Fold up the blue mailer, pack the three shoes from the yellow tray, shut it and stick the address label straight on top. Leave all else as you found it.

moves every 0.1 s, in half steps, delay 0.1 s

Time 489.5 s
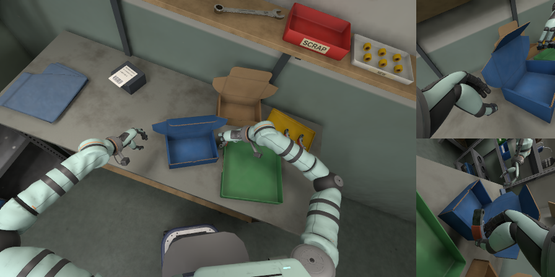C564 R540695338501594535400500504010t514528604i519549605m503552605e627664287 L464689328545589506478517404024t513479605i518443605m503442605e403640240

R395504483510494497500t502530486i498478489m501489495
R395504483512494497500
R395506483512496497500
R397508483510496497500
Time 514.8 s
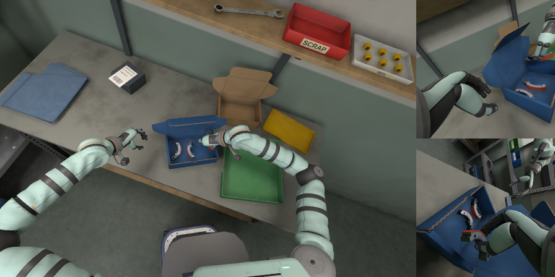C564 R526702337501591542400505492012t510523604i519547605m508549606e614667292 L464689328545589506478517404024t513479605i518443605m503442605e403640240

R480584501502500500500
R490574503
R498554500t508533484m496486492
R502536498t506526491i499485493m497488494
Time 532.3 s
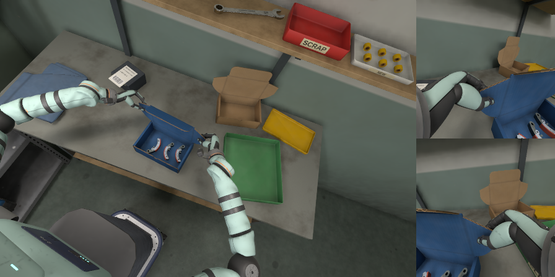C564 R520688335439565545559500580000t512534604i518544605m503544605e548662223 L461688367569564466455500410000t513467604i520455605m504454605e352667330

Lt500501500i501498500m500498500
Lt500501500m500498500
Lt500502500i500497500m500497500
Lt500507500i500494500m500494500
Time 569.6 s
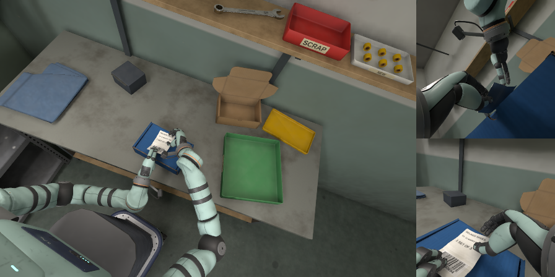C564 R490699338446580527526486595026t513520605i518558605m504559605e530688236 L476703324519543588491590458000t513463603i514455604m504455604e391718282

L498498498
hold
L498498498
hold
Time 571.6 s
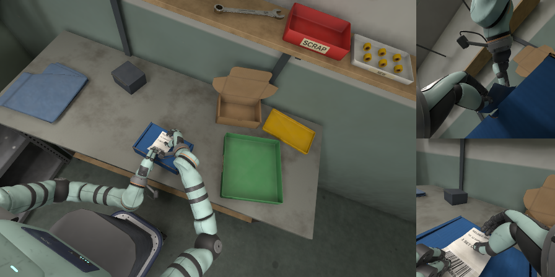C564 R486705340446580527526486595025t513521605i518558605m504559605e527691237 L476704324527542587487591460000t512463603i514456604m504454604e387717285

R498514498
Rt497498500m499499501
Rt496497500
hold
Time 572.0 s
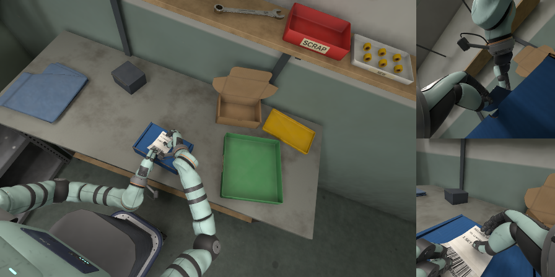C564 R486706339446580527526485595024t515522604i518558605m504559605e526691237 L476704324527542587487591460000t512464603i514456604m504454604e387717285

Rt495497500 Lt501491496i502509495m500504498
Rt495497500 L498496500t500497499i501503499m500501499
Rt495496500 L498492500t500501500i499499500m500499500
Rt496498500m499501501 Lt500501500i499498500m500499500
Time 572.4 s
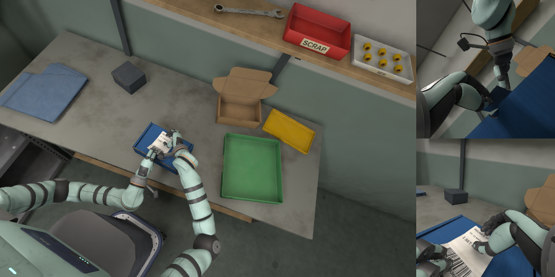C564 R486706340446580528526485595025t515521604i518558605m504559604e526691237 L476703324527542587487591460000t512465603i515456604m504453604e387717285

Rt498503500i500498500m499500501 L498492500t500502500i499498500m500498500
Rt498508499i500495499m500498500 L498490500t500502500i499497500m500497500
Rt499510498i500494499 L498490496498502500500t500503499i499496500m500496500
Rt499507499m499497500 L489492481488506503500t500503499i500498500e490502499
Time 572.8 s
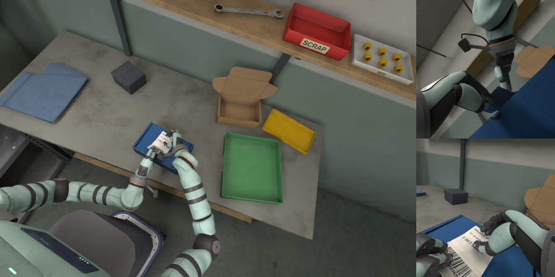C564 R486706340447580528526485595016t514527603i518554604m505559604e526691237 L476702323527543586487590459004t512468603i514453604m504451604e387717286

Rt499493501i500505501m499500501 L480492465480510507500t500503499i500499500e481506491
Rm499504503 L475490456477512510500e479510481
R500508498t498490502i500505501 L475490454475512510500t498499499e480512475
Rt496494501m498510505 L481502461475514510500t498498499
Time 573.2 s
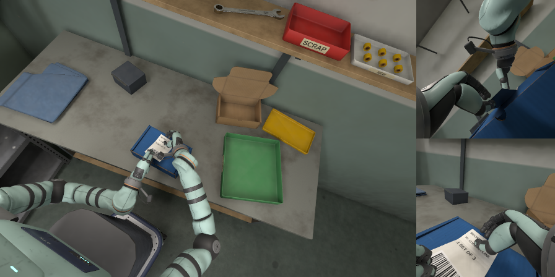C564 R486706339446580527526485595020t516522604i518558605m504551601e526692237 L472702317530556577479583448009t513472603i514452604m504449604e383719282

Rt495496500m498511505 L490514475477518510500t498498500
Rt494497500m498512505 L497522486477520512500t499498500
Rm498513505 L500528494479520512500t499498500
Rt494498501m498514506 L502532500483516509500t501502501i501497501m500499501
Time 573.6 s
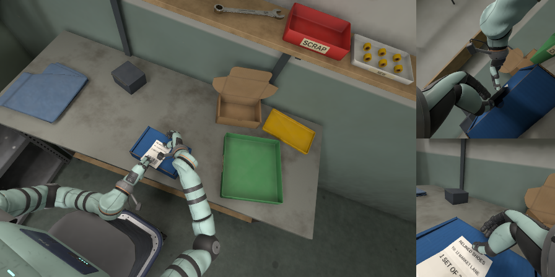C564 R486706339446580527526485595024t515519604i518558605m503553603e526691237 L470707311535572560463569438007t511470603i514452604m504449604e378720282

Rm498516506 L504534504488510505500t501504501i502496501
Rt493498500m499517506 L507530512494504502500i502496501m500498500e493496515
R500514502m499514504 L511534519m500503500
R498512500 L512532521
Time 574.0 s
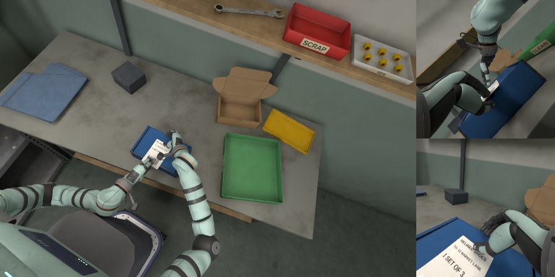C564 R486705338447580528526485595026t512521605i518558605m503561606e526691237 L471710310536575555459566437017t512473604i515444605m504442605e377719284

R496510496m499508502 Li502505500m500507501
R493510488m500504501 Lm500508501
R488510479t498494501m500499500 Li502506500m500508501
R486510471t498493501m500494499 Li501506499m500508501
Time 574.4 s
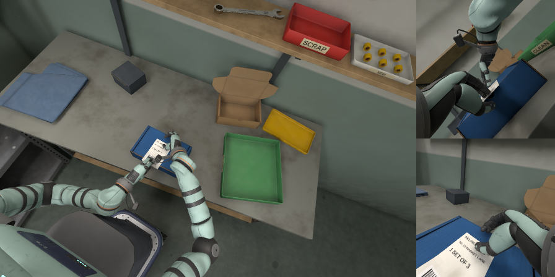C564 R483705334447580528527485595029t511523604i518558605m503571608e527693234 L471710311537574556460567438017t512474604i517445606m504444604e377719284

R486510469t498492501m500491499 Li501507499m500509501
R486510471t498492501m500491499
R488510473t498492501m500490498 Li500507498m500509501
R493510482t499493501m500488498 Li500507498
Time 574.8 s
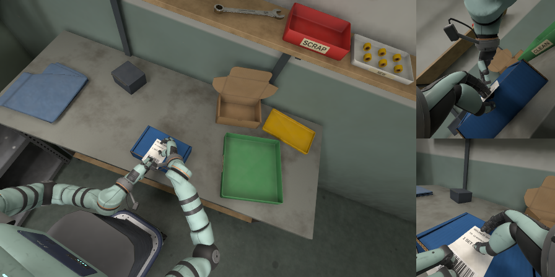C564 R480705327447580528527484595034t512520605i518558605m503574609e527696229 L471710311537574556460567438016t512474604i517446606m504444605e377719284

Rm501482497 Lm500510500
Rm501478496 Li500507498m500511500
Rm501474495
R496508500t498495500m501472494 L505530514i500507498m500512499
Rm501469492 L502514506498496502500
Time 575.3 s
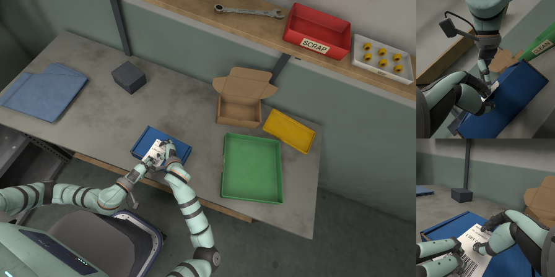C564 R480706327447580528527484595036t513519605i518558605m503576609e528696228 L471710312537574556460567438015t512474604i517447605m503444606e377719284

Rt498496500m501466490 L498496500506492498500i499507498m500513498
Rm501465488 L496492500511492491500i499506499
Rt496502500m500468486 L496492500515492489500
Rt495505499m500475487 L496492500519490489500i500496501m501503498
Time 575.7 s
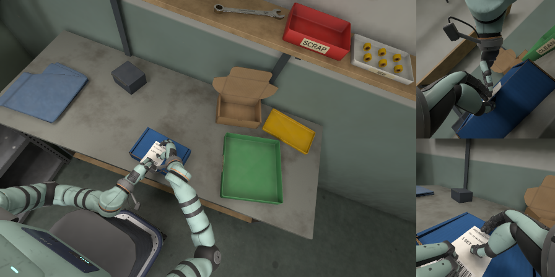C564 R481706328446580527527485595035t515512605i518558605m505561606e528696229 L471708312537567564466574442008t512475604i516453604m503455605e377720282

Rt494507499m500475487 L496492500519490489500i500495501m501497499e502496504
Rt494507499m499493497 L498494500512494493500t500497500i500495501m500492501
Rm499512506 Lt500497500m500491502
Rt494504499m500514508 Lt500497500
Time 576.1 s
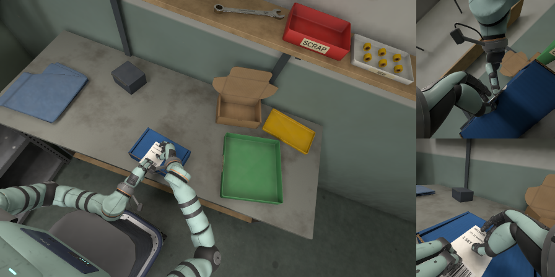C564 R480706326446580527526486595019t515518605i518558605m504541597e528696228 L471707311537559572473581448012t512475604i516449605m504451604e377720283

Rt493504499m500514507 L498500502m500497500
Rm500509504
Rm500508503
Rt494502500m499508503 L500500502
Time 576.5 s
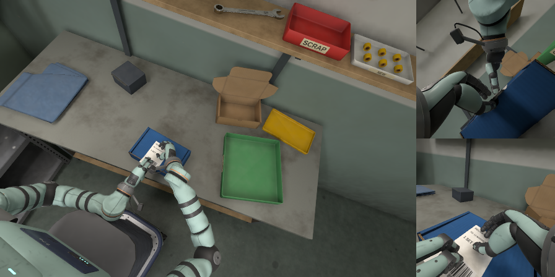C564 R480706327446580527526486595023t513521604i518558605m504553603e528696228 L471707312537559572473581447013t513473605i516448605m504447605e377719283

Rt494502500m499508503 L500500504t500499499
Rm499508503
Rt494500500 L500500502
Rm499508503
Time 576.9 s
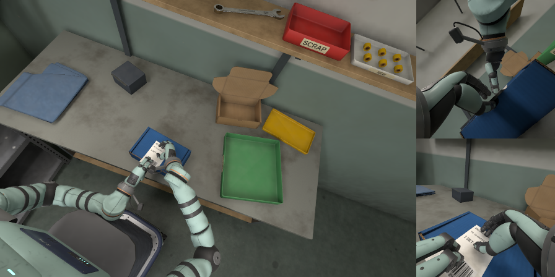C564 R480706327446580527526486595023t512522605i518558605m503558604e528696228 L471707312537559572473581447013t512473604i516448605m504447605e377719283

Rt495499500
R500498500t495496500i500502500m499510503
R500482500
R514476495t497495499m500508501 L498498498
R535482482500498500500t502497500m501498499 L492498495502504500500t500501500
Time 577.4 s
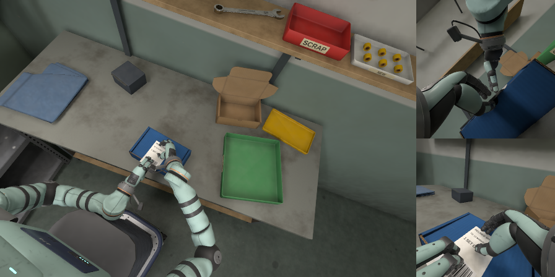C564 R482703326446580527526486595033t508518604i518560605m503567607e529694228 L471707312537559571472581447012t512473604i516448605m504447605e377720283

R550492470t504499500m501494498 L489498491502508500500t500501501
R554496468t504500500 L489496491500508500500i501499500
R544506475 L491496493500506500500t500501500
R525520486 Lt500501500
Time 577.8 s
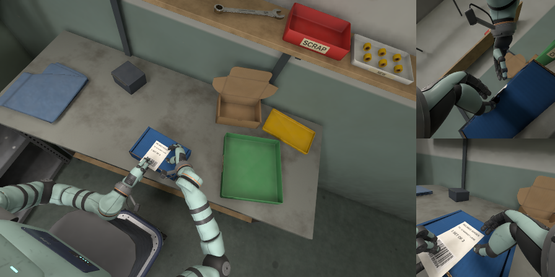C564 R492703320446580526526486596030t512518604i518560605m504561605e535692220 L469707311541559570470581449014t512474604i517447605m504447605e373719284

R510522493t501500500
hold
hold
Rm499499500 Lt501498500i500501500m500502500
Lt501496500i500503500m500504500
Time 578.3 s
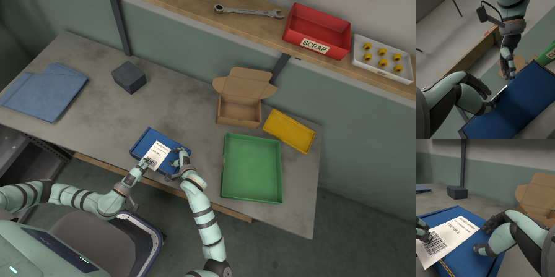C564 R494706320446580526526486596030t513518604i518560605m504561605e535692218 L469707311541559570470581449014t512474604i517447605m504447605e373719285

hold
Lt500496500i500503500m500504500
Lt500496500i500503500m500504500
Li500503500m500504500
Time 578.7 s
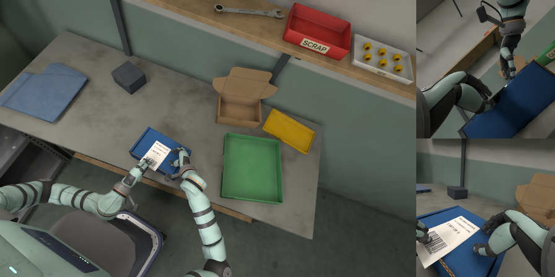C564 R493706320446580527526486596030t513518604i518560605m504561605e535692218 L469707311541559570470581449005t513469604i517451605m504452605e373719285

Lt500496500i500504500m500504500
Rm499498500 Lt500496500i501504500m500504500
Lt500496500i500504500m500504500
Lt500496500i500504500m499500500
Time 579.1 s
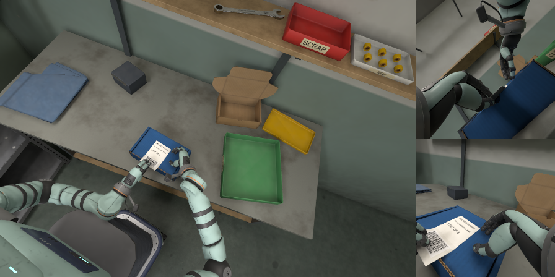C564 R493706320446580527526486596030t513518604i518560605m504561605e535692218 L469707311541559570470581449000t513467605i518454605m504455606e373719285

Lt500495498i500502499m500502498
Lt501487495i500506497m500505497
Lt502481491i499510494m501508496
Lt502480491i499512494
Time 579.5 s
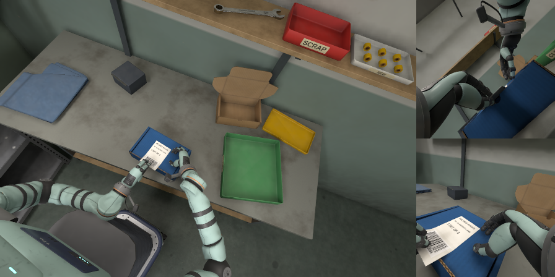C564 R493706320446580527526485596030t513518604i518560605m503561605e535692218 L469707311541559570470581450000t513465604i518456605m503455605e373719285

Rm499498500
Lt502482492i499511495m500508496
hold
hold
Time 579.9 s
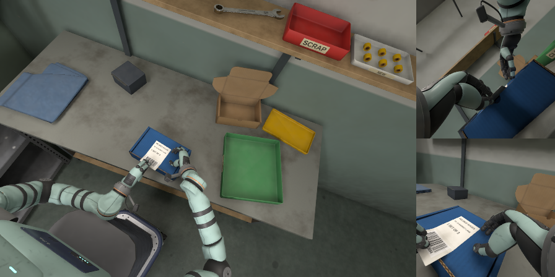C564 R493706320446580527526485596030t513518604i518560605m503561605e535692218 L469707311541559570470581450000t513464604i519456604m504455605e373719285

L500488500
L500478502
L500472504
L500472504
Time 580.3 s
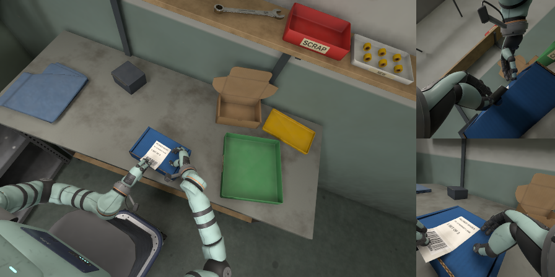C564 R493706320446580527526485596030t513518604i518560605m503561605e535692218 L469704312541559570470581449000t513464604i519456604m504456605e374719285

Rm500498500 L500482502
hold
hold
hold
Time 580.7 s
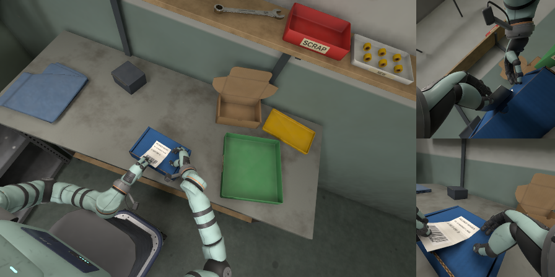C564 R494706320446580527526485596030t513518604i518560605m504561605e535692218 L470702312541559570470581449000t513464604i519456604m504456605e375719285

hold
hold
Rm499498500 L498496496
hold
L498496496
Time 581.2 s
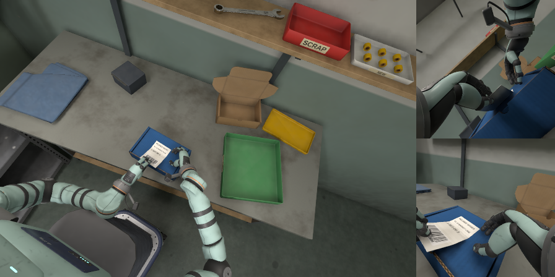C564 R494706320446580527526485596030t513518604i518560605m504560605e535692218 L470702312541559570470581449000t513464604i519456604m504456605e375719285

hold
Rm499499500
L498494498
Rm499500500 L502482504496500502500e513496507
L507470510492500505500e523496508
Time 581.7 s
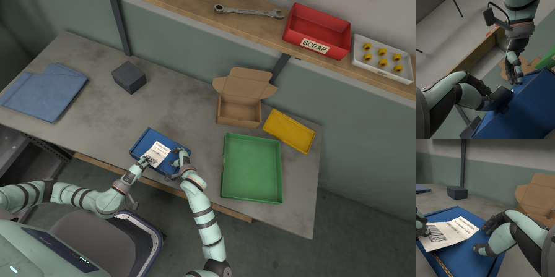C564 R493706320446580527526485596029t513518604i518560605m503560605e535692218 L470699313540561569469579448000t513464604i519456604m504456605e376718286

L507468512490500505500e526496506
Rm500501501 L507470512490500505500
L505468512490500505500
L505470510492500505500
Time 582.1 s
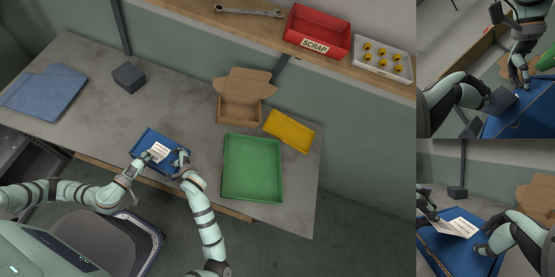C564 R494706320446580527526486596029t513518604i518560605m504558605e535692218 L472695315538567564466575443000t513464604i519456604m504456605e382718286

Rm499503501 L500478504496500502500
Rm499504501
Li497512494
Rm499504501
